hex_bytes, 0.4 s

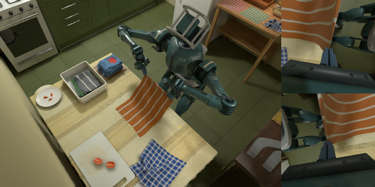R 42 1211 1047, 27 94 -18, -74 8 -67, 2. L 230 1211 817, -5 98 21, 78 -9 61, 3. Base. Camera 2180, 1 82 58, 100 -1 0

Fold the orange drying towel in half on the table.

7FF83A7FB800800800F8B7FC7C77FB800800800F86800800800
